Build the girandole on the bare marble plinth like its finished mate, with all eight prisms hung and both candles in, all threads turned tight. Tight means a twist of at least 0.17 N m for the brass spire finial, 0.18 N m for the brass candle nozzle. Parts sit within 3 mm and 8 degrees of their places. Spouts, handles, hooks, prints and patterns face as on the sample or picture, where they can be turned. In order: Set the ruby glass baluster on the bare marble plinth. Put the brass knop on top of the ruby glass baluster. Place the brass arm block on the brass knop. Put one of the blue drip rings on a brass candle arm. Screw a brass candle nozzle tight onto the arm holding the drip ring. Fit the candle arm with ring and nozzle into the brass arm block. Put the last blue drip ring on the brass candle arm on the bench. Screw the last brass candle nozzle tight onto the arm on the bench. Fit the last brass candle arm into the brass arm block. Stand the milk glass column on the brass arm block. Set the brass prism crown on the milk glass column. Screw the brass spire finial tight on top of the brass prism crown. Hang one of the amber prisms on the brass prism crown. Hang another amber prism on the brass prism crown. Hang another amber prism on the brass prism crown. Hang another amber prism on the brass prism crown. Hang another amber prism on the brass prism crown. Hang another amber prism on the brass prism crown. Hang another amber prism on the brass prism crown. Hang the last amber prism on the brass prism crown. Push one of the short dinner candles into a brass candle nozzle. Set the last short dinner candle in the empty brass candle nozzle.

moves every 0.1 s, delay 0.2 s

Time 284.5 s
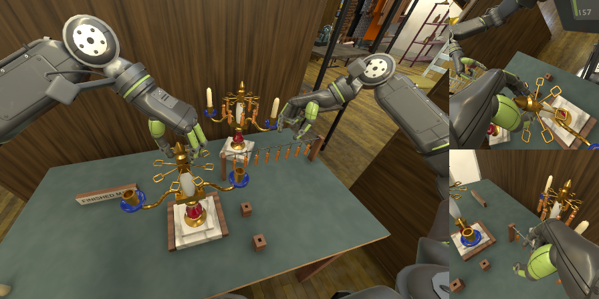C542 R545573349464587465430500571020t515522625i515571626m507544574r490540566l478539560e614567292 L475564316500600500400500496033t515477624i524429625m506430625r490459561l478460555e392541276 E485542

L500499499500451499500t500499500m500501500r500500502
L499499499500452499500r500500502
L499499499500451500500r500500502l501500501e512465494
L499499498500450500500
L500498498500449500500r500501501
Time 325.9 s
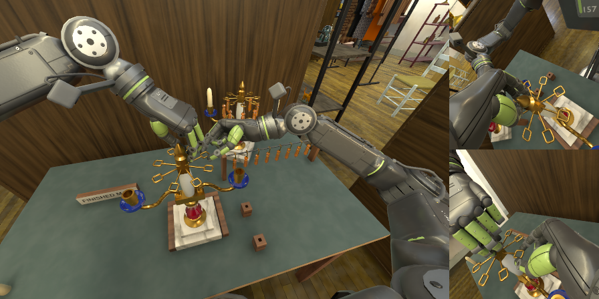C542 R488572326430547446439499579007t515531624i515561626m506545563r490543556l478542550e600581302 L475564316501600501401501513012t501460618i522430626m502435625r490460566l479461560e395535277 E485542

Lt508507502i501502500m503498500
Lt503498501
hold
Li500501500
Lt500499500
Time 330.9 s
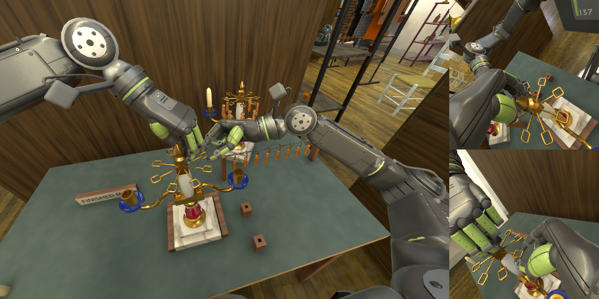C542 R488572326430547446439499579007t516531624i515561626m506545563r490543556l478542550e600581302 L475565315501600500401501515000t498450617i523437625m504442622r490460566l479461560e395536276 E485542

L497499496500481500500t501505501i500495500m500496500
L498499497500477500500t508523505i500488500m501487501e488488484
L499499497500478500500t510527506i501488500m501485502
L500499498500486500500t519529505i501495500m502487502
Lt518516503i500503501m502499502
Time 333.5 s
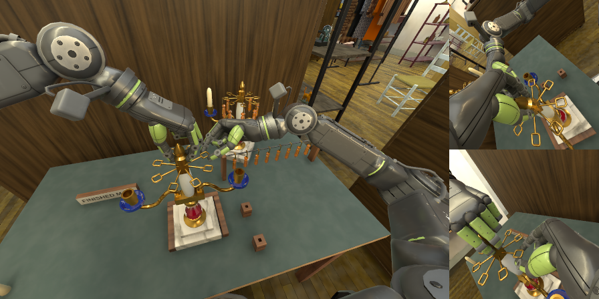C542 R488572326430547446439499579007t515531624i515561626m506545563r490543556l478542550e600581302 L475564315500600500402500481018t513472626i522437624m504440622r490460566l479461560e390531271 E485542

L498498497499514499500t499463486
L499498497500514499500
L499498496500515500500
L500498496500512500500t494486496
L500498496500507500500t494479494
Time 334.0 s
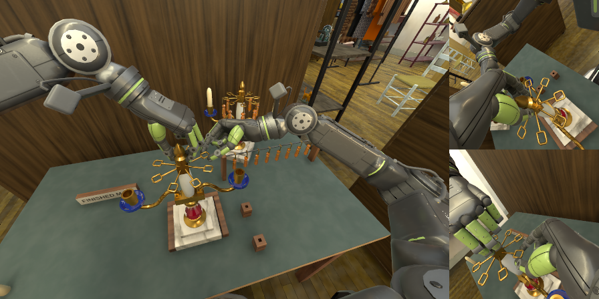C542 R489572326430547446439499579007t515531624i515560626m506545563r490543556l478542550e601581302 L475564315501600500400501504017t515469626i522434625m504440622r490460566l479461560e393534275 E485542

Lt494472490
Lt496463486m501512493
Lt494463486
Lt493463486
hold
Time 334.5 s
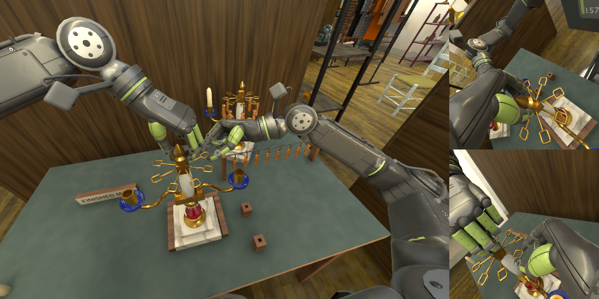C542 R488572326430547446439499579007t515530624i515560626m506545563r490543556l478542550e600581302 L475564315500600500400500509017t515470627i522434625m504440622r490460566l479461560e394535276 E485542

Rt500507498i501493498 Lt495486496i499510497m501507496
Rt500501500i500500501 Lt501500500i500501500m500501500
Rt500498500i500502500 Lt500503500i500498500m500498500
Rt500496500i500504500 Lt500504499i500496500m500496500
Rt500492500i500510499m500500502r500499502l500499501 Lt500513498i500489500m500488501
Rm500499506r500496504l501498505 Lt500511497i501489500m501485501
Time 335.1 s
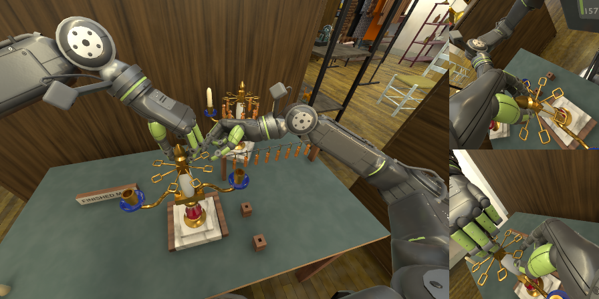C542 R489572326430547446439499579011t515528625i516562626m506545563r490543556l478542550e600581302 L475564315500600500400500510023t515473627i522432625m504437623r490460566l479461560e394535276 E485542

Rt500497500i499506500m500499504r500499505l500498504 Lt500506498i501496500m502486501
Rt500501500m500499508r500499503l501498504 Lt500499499i501503500m502497501
R504495503i500499500m500500502r500501504l500499504 L499492499t500497500i501506500m502504501
R513489509m500500502 L499480499
R523483516500501500500m500500502r500501503l500501503 L500466499e508483500
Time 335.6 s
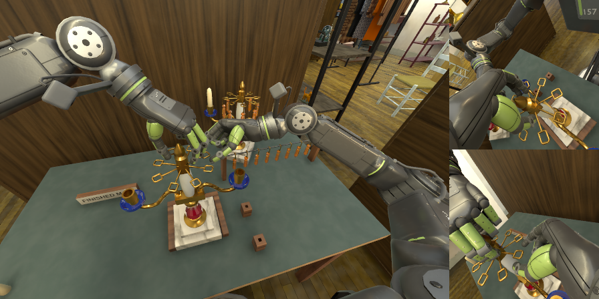C542 R489571327430547446439499579020t515523625i515571626m506544571r490541561l478539556e601581302 L475563315501600500401501510040t515480624i523426625m506424625r490460566l479461560e394535276 E485542

R531481521500503500500m500500502r500500502l501500502 L500455498t500499500e511476499
R537490522501509499500m500500502 L500447498e515473499
R539507518502517498500m500500502r500499501 L500442499e519472500
R538521512502523497500r500499501 L500443498e521472500
R535527508501526496500 L500446498e522473499
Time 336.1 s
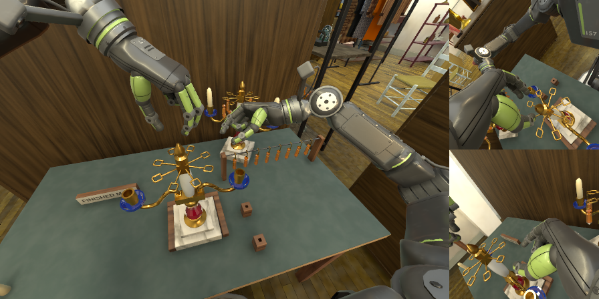C542 R506567338424549457451499587019t515523625i515571626m506543573r490541565l479539559e611575294 L475539315501600500401501510036t515479624i524428625m506427625r490460566l479461560e401522275 E485542

R531528507501526496500 L499456498e521478499
R530527508501525496500 L498467499
R529525509500524496500 L498478499
R529523509500523496500 L498489499
R530521510500523496500 L499497499
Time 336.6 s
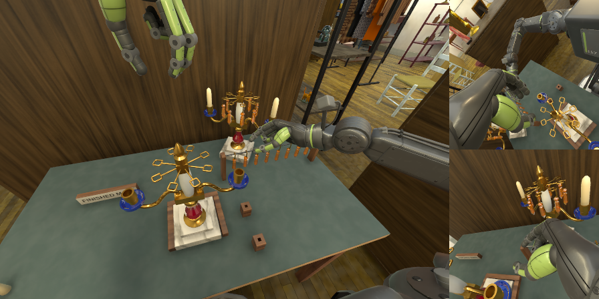C542 R524582345416555497496500600019t515523625i515570626m506543574r490541566l479539559e624558274 L474517315501600500401501511036t515479624i524428625m506427625r490460566l479461560e410512275 E485542

R532520513500524496500
R535520516499526496500
R537520517499527496500
R537520517499527496500
R536520515499526496500
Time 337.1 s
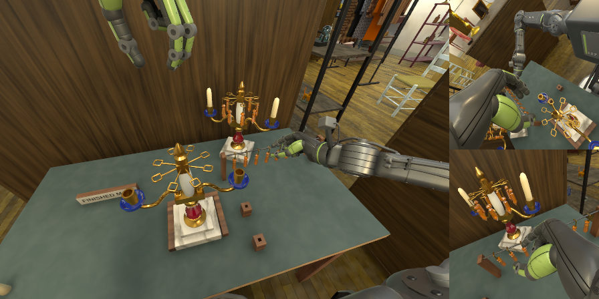C542 R543595354427561532540500592019t515523625i515570626m506543574r490540566l479539559e626552269 L474517315501600500401501511036t515479624i524428625m506427625r490460566l479461560e411511275 E485542

R535521513498526496500
R535522512497527497500
R535521511497526498500
R535522511497526497500
R533523511497526497500
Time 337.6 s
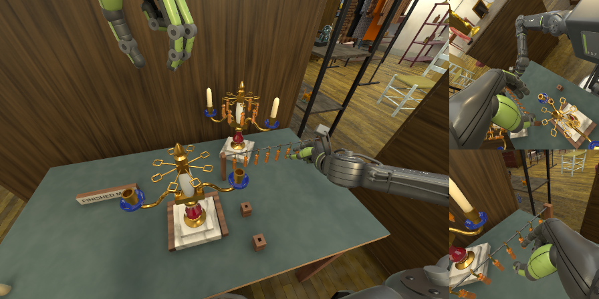C542 R564607362453566559578500562019t515523625i515570626m506543574r490540566l479539559e625559273 L474517315501600500401501511036t515479624i524428625m506427625r490460566l479461560e411511275 E485542

R529522512497524498500
R524520514497520499500
R512516517498513499500
R502512516500506499500
R499506509
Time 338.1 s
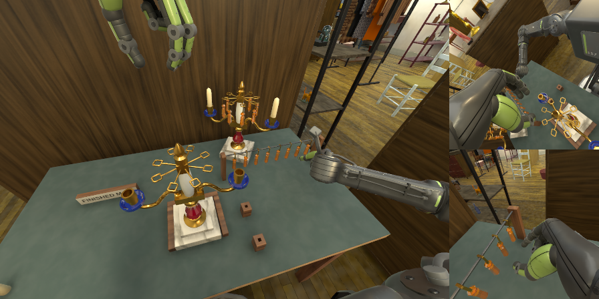C542 R579619371480570568596500528019t515523625i515570626m506543574r490540566l479539559e619574281 L474517315501600500401501511036t515479624i524428625m506427625r490460566l479461560e410511275 E485542

R499501502500501500500
R499498499
hold
hold
hold
